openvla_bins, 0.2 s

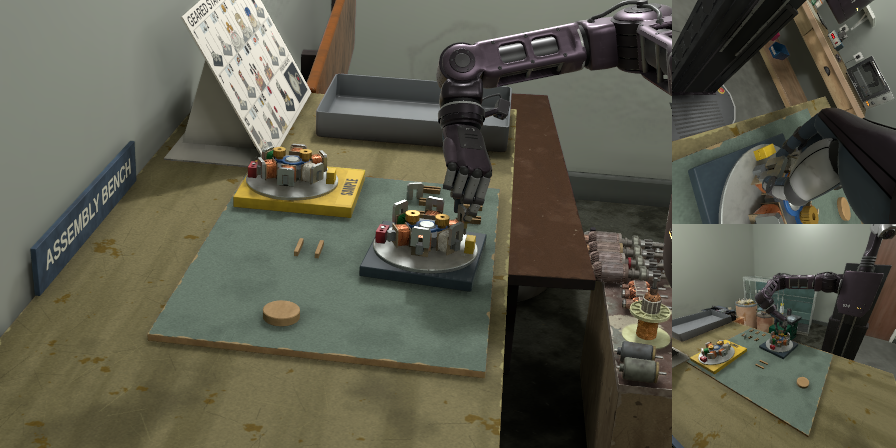R 178 -19 1571, -20 92 34, 27 38 -88, 12, tips 14 22 104, 14 55 106, 5 38 53, -9 36 47, -18 35 43. Base. Camera 734, 3 -90 -43

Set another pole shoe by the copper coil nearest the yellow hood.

128 130 128 128 128 128 0 128 128 128 128 128 128 128 128 128 128 128 128 128 128 128 128 128 128
